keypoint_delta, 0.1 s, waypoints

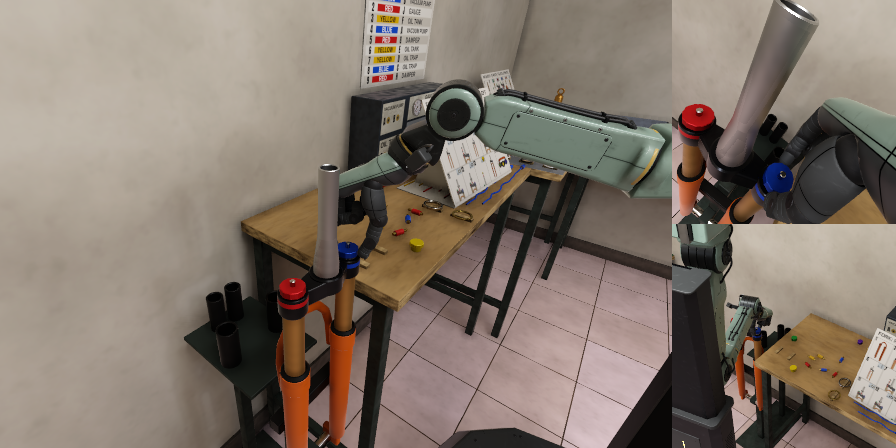R 31 315 511, -6 99 -12, -87 1 49, 22, tips 19 28 148, 20 85 150, 8 54 77, -13 52 68. Base. Camera 622, 2 48 88, 100 -3 0

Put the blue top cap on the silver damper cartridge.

R497500502506500506508500487t500500500i500499500m500500500r500500500
